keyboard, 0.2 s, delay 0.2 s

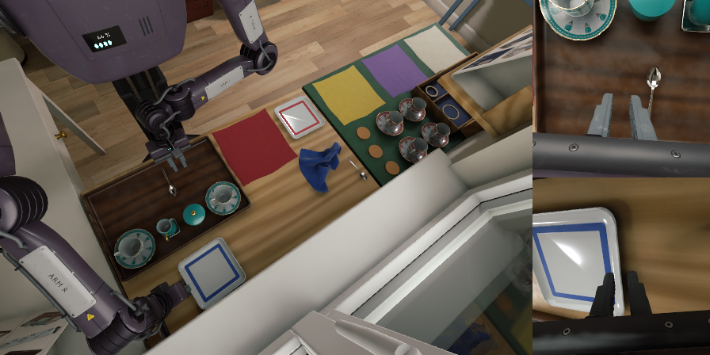R -148 842 -53, 26 95 18, -77 32 -55, 15. L -192 777 323, 14 96 -22, -85 0 -53, 20. Base. Camera 886, 11 93 35, 99 -12 0

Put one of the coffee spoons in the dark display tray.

L> d46 r1 w10
